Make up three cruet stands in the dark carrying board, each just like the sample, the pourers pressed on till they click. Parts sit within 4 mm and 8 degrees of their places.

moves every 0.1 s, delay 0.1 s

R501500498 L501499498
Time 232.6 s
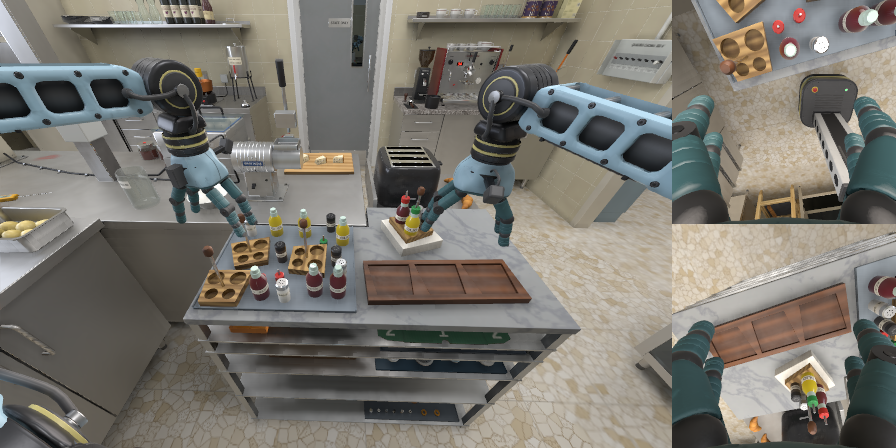C538 R560574342500600500405500531112t519434631i519566631m481566631r481434631e588532272 L444572348500600500595500468111t519566631i519434631m481434631r481566631e401517284 E518538

R501497498 L501496498
R501490498e498492501 L501490498e502490502
R501480498e498482501 L500480498e502482501
R501471498e498475501 L500472498e502474501
R501468498e497472501 L500468498e502472501
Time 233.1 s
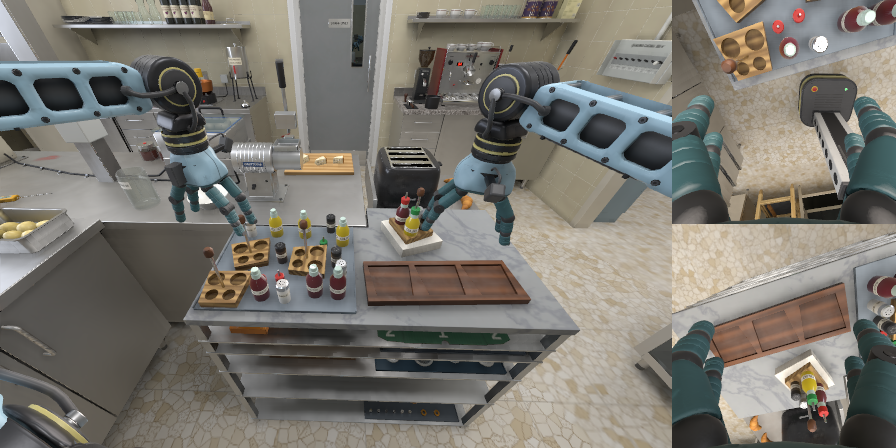C538 R560573342500600500405500531112t519434631i519566631m481566631r481434631e588530272 L444572348500600500595500468111t519566631i519434631m481434631r481566631e401515284 E518538

R500469498e497473502 L501469498e502472502
R500475499e499475501 L501475499e501473503
Re501482501 L501485499e501480503
R501494499 L501493499
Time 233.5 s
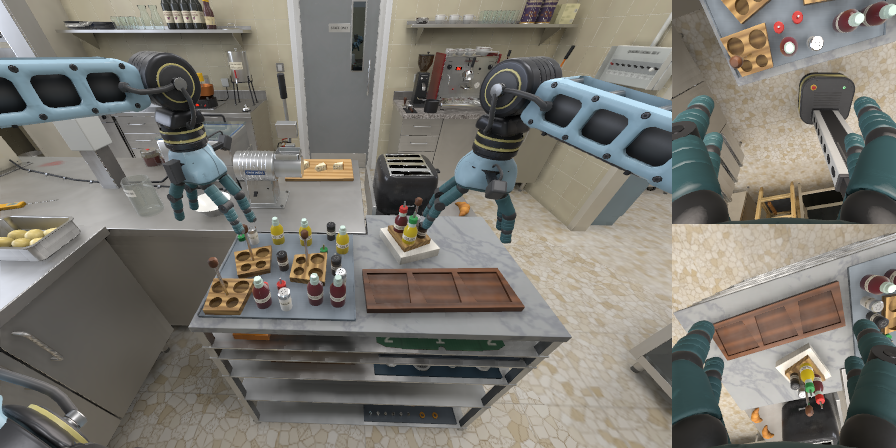C538 R560572342500600500405500531112t519434631i519566631m481566631r481434631e588531272 L444571348500600500595500468111t519566631i519434631m481434631r481566631e401516284 E518538

hold
hold
hold
hold
B505503507
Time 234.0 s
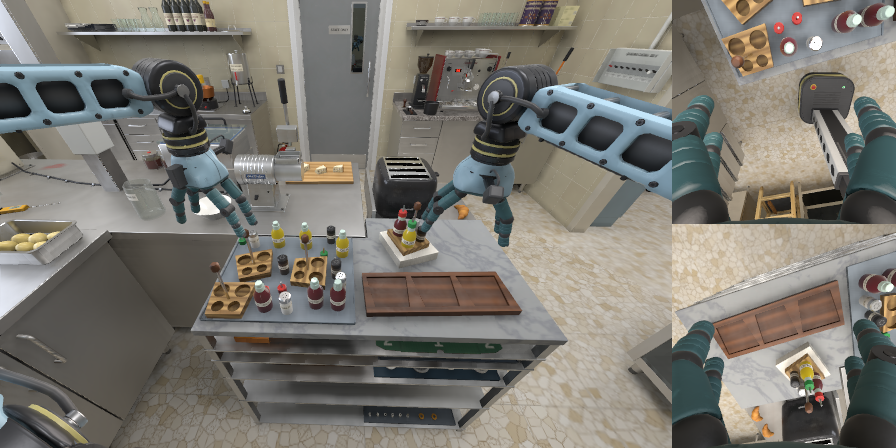C538 R560574342500600500405500531112t519434631i519566631m481566631r481434631e588532272 L444572348500600500595500468111t519566631i519434631m481434631r481566631e401517284 E518538

B513509520
B524516537
R497501504 B533523552
B541529564
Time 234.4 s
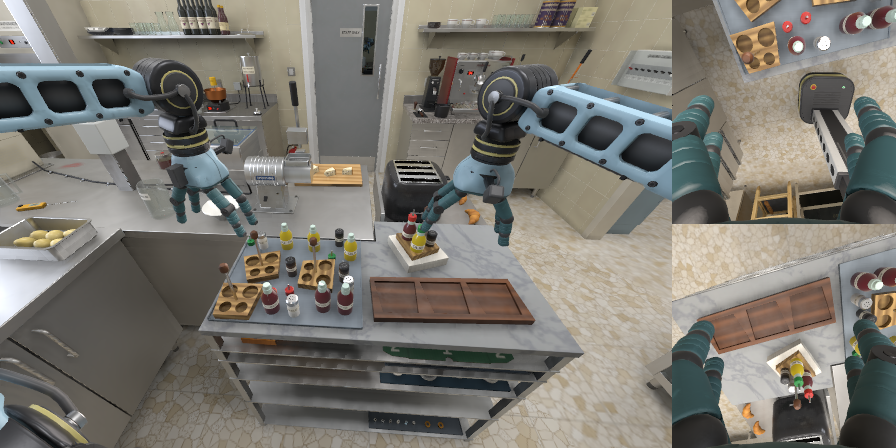C538 R560574343500600500405499531112t519434631i519566631m481566631r481434631e587532275 L444572349500600500595501468111t519566631i519434631m481434631r481566631e400517287 E518538

B546533571
B548535575
B547535574
B544532570
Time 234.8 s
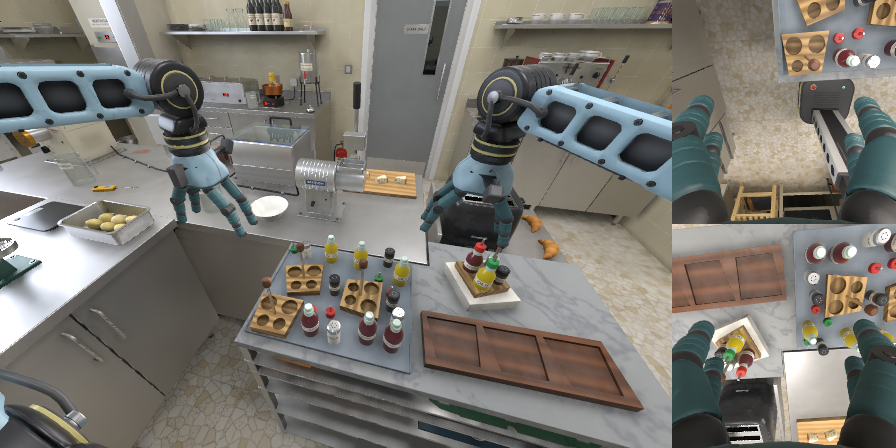C538 R560574342500600499405500531112t519434631i519566631m481566631r481434631e587532271 L444573348500600500595500468111t519566631i519434631m481434631r481566631e401517284 E518538

B539528562
B533523552
B524516537
B513509521
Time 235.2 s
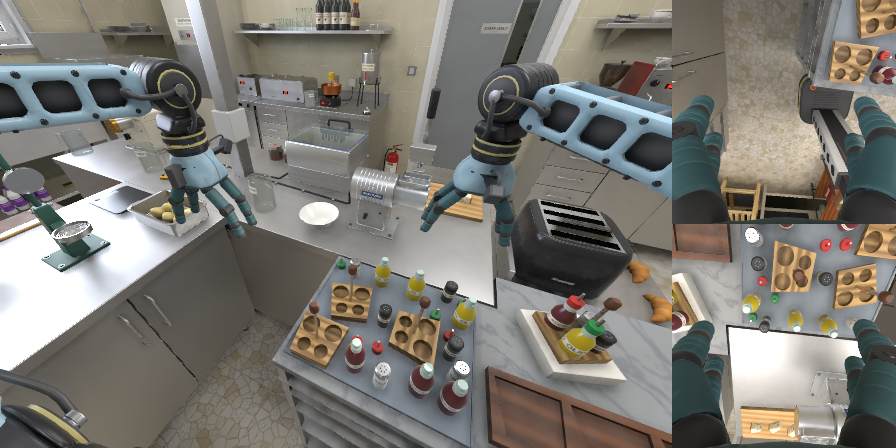C539 R560574342500600499405500531112t519434631i519566631m481566631r481434631e589532270 L444573347500600500595500468111t519566631i519434631m481434631r481566631e401517283 E518538

hold
hold
hold
hold
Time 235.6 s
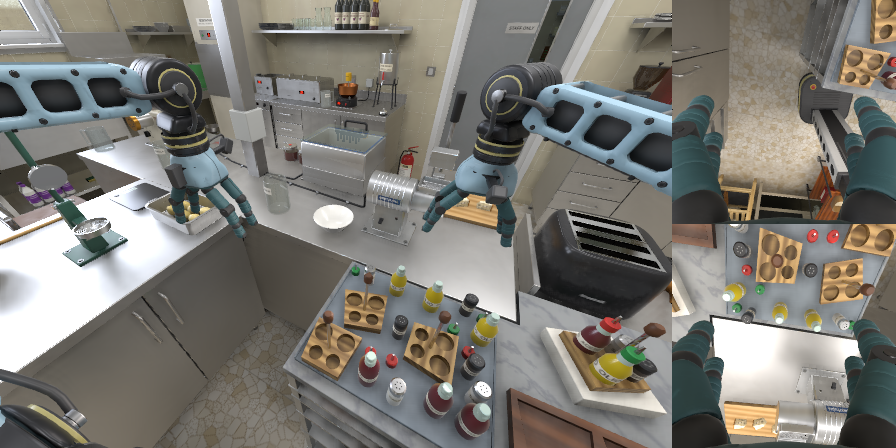C538 R561574341500600500405500531112t519434631i519566631m481566631r481434631e589532271 L445572347500600500595500468111t519566631i519434631m481434631r481566631e401516283 E518538

hold
hold
hold
hold
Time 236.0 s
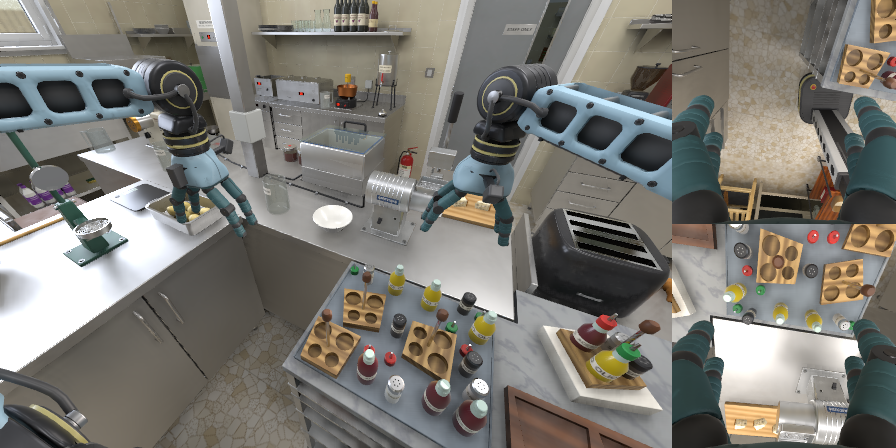C538 R560574342500600499405500531112t519434631i519566631m481566631r481434631e588532271 L444573348500600500595500468111t519566631i519434631m481434631r481566631e401517284 E518538

hold
hold
hold
hold
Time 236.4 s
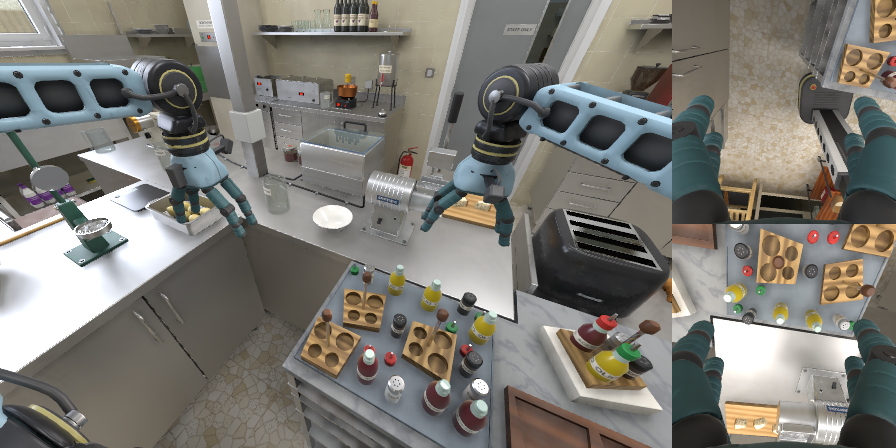C538 R560574343500600500405500531112t519434631i519566631m481566631r481434631e588532272 L444572348500600500595500468111t519566631i519434631m481434631r481566631e401517285 E518538

hold
E492502
E469509
E436519
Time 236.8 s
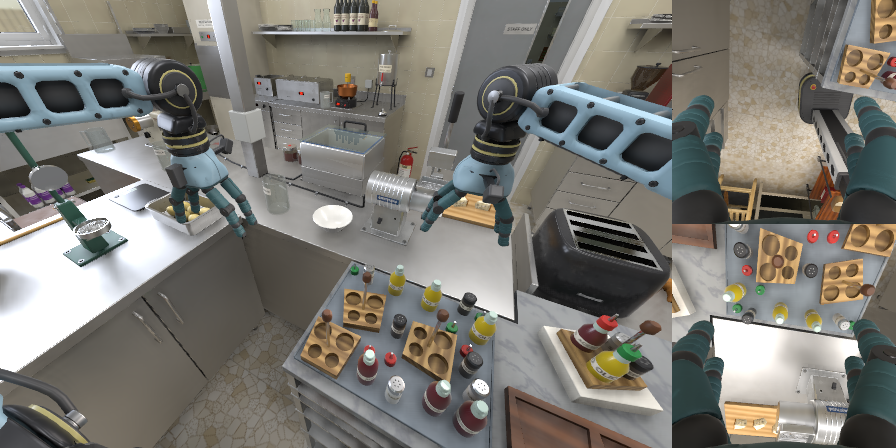C539 R559574343500600500405500530112t519434631i519566631m481566631r481434631e588532273 L443572347500600500595500469111t519566631i519434631m481434631r481566631e400517283 E517538

E402530
E377537
E368540
E375537
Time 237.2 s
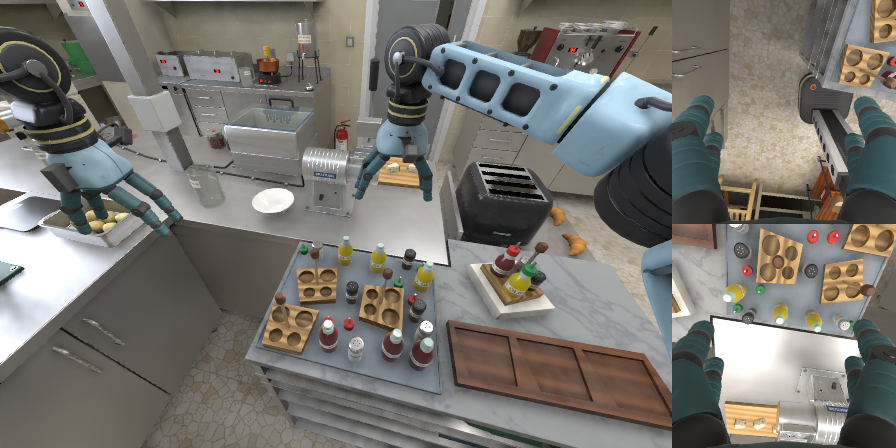C545 R512572358500600500400500492112t519434631i519566631m481566631r481434631e565530304 L403570318500600500600500508111t519566631i519434631m481434631r481566631e388514242 E495545

E399530
E435520
hold
hold
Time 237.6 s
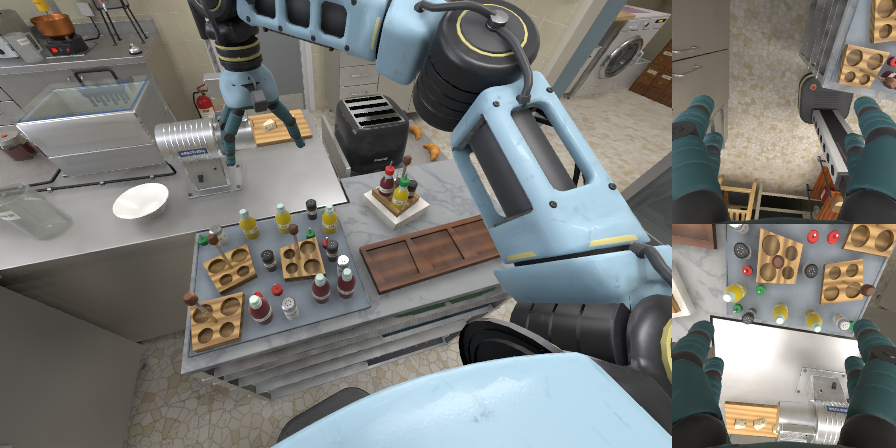C552 R464570354500600500411500455112t519434631i519566631m481566631r481434631e533528324 L378568276500600500589500545111t519566631i519434631m481434631r481566631e393513200 E473551

hold
hold
hold
hold
R507498494500501500500t500504500i500496500m500496500r500504500 L506499492
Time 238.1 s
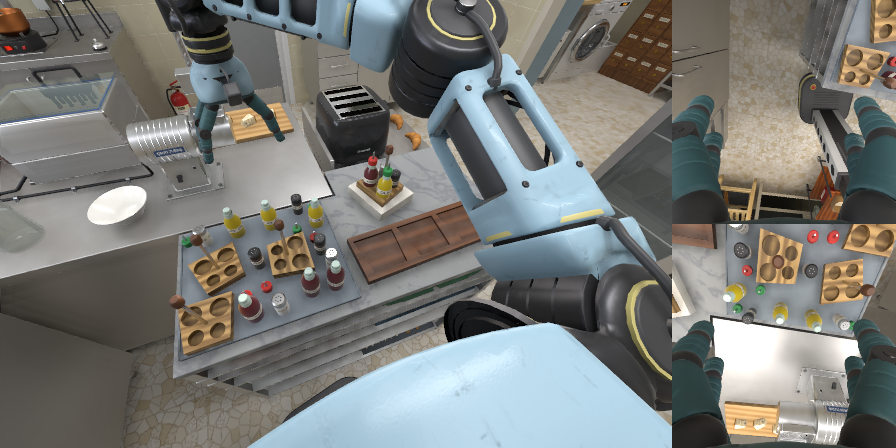C553 R458569353500600500413500451112t519434631i519566631m481566631r481434631e529527326 L376568270500600500587500549111t519566631i519434631m481434631r481566631e394512196 E470552

R513500487500502500500t500512500i500488500m500488500r500512500 L511499483
R521514478500504500500 L518499470
R526534473500506500500t500511500i500489500m500489500r500511500 L523499462
R523558477500506500500t500511500i500490500m500490500r500510500 L523499464
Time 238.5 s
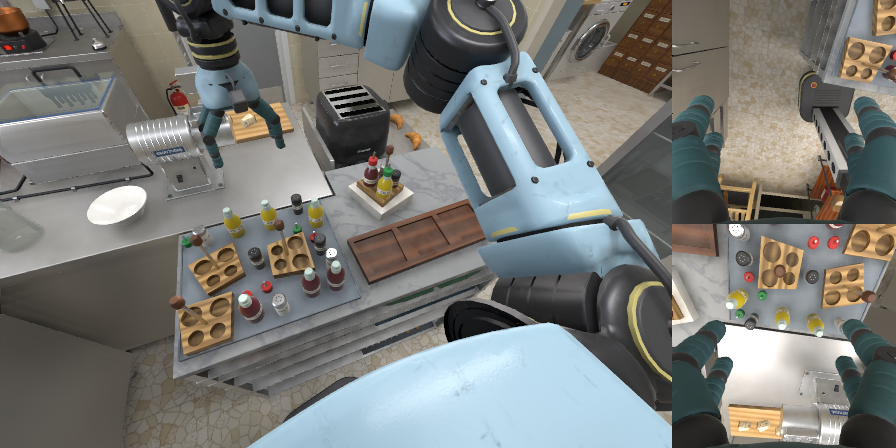C553 R462571348500600500412500453094t519445631i519555632m481555632r481445632e534527327 L379568264500600500587500549111t519566631i519434631m481434631r481566631e395514190 E470552

R515575485500505500500t500511500i500489500m500489500r500511500 L518499472
R507580494499503500500t500511500i500489500m500489500r500511500 L511500484
R503576499t500504500i500490500m500490500r500510500
R501559500t500504500i500496500m500496500r500504500
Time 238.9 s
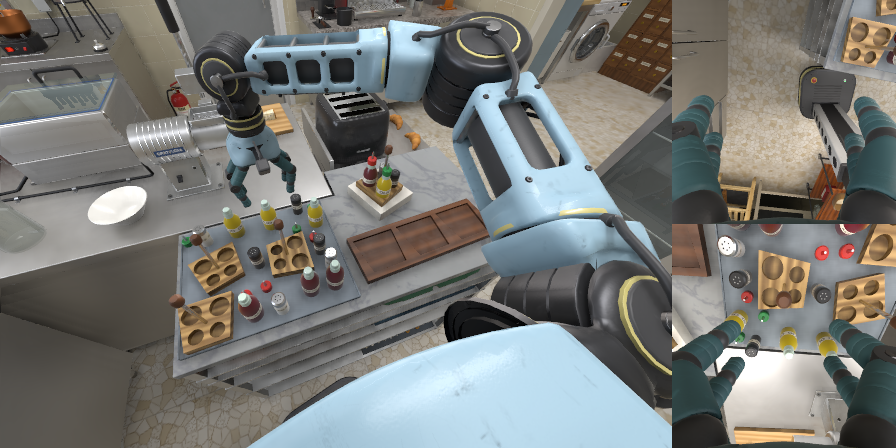C553 R466594344500600500409501458070t519458631i519544632m481544632r481456632e541534332 L384568256500600501587500549111t519566631i519434631m481434631r481566631e395520181 E470552

R502542499i500496500m500496500r500504500
R502522498t500511499i500486499m500486499r500514499
Rt500501500i500498500m500498500r500502500
Rt500512498i500482497m500482497r500518497
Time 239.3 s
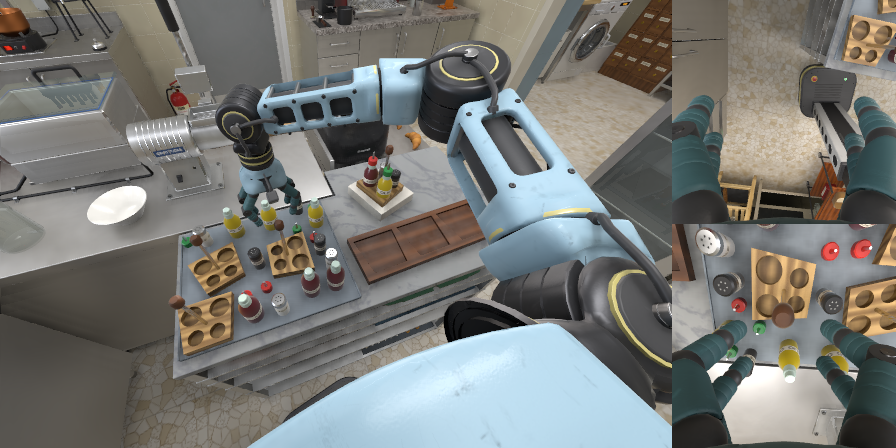C553 R466608344501600500409500458055t519464631i519535631m481535631r481465631e541541333 L384568256500600500587500549111t519566631i519434631m481434631r481566631e395520180 E470552

Rt500496500i500505500m500505500r500495500
R501500500
hold
hold
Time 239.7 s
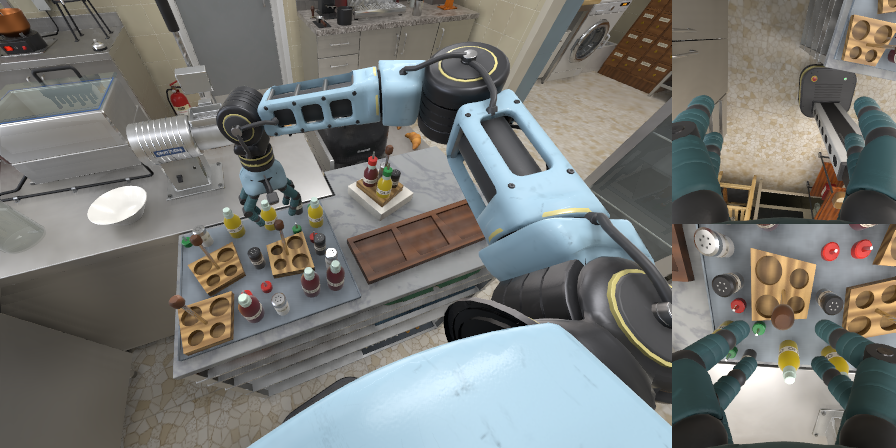C553 R466609344500600500409500458058t519462631i519537631m481537631r481463631e541541333 L384568256500600500587500549111t519566631i519434631m481434631r481566631e395520180 E470552

R502499499
R503499499 L503498498
R503499499
hold
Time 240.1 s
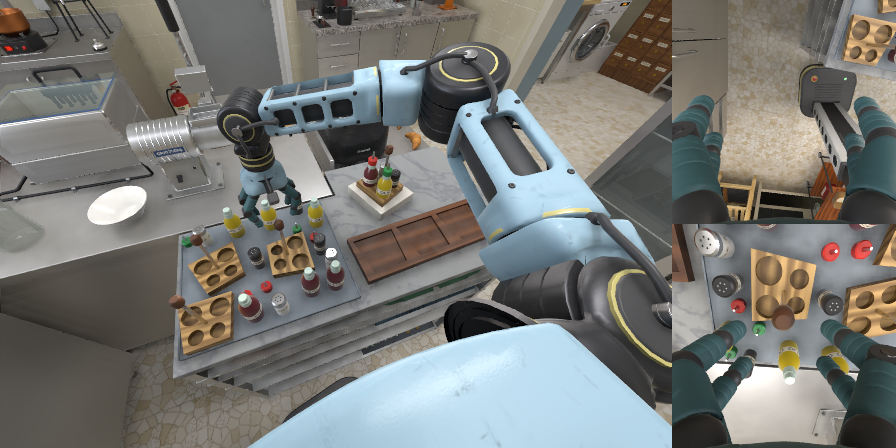C553 R467608344500600500409500458061t519461631i519538631m481538631r481462631e542541333 L384568256500600500587500549111t519566631i519434631m481434631r481566631e395520180 E470552

R502499499
L502499499
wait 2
R501508500t500510500i500491500m500491500r500509500
R501516500t500512500i500488500m500488500r500512500
R501520500t500512500i500488500m500488500r500512500
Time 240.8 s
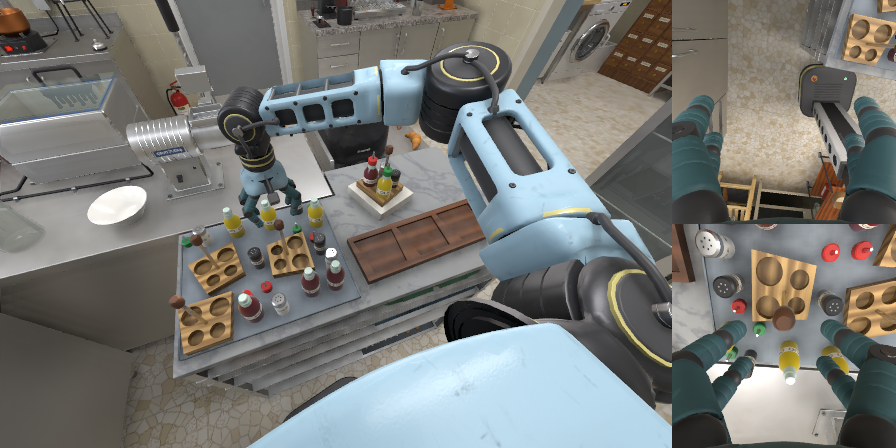C553 R467609343500600500409500458059t519463631i519537631m481537631r481463631e542541333 L385568256500600500587500549111t519566631i519434631m481434631r481566631e395520180 E470552

R501516500t500512500i500488500m500488500r500512500
R501510500t500512500i500487500m500487500r500513500
Rt500507500i500493500m500493500r500507500
Rt500510497i500484495m500484495r500516495
